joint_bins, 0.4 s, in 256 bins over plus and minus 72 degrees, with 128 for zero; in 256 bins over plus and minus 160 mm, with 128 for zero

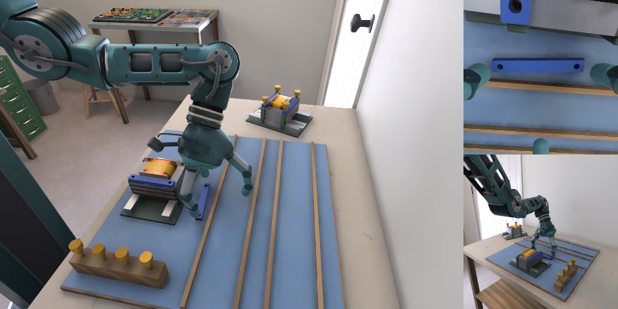R joints -16 31 57 -33 -107 -56, 525 64 50, 9 2 -100, 36 93 5, 106, tips 0 -62 152, 53 31 153, -53 31 152. Torso joints 767. Base. Camera 665 -288 455, -21 74 -64, 97 25 -3

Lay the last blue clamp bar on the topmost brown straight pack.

128 130 120 129 133 131 183 128 128 128 128 128 128 128 128 128 128 128 128 128
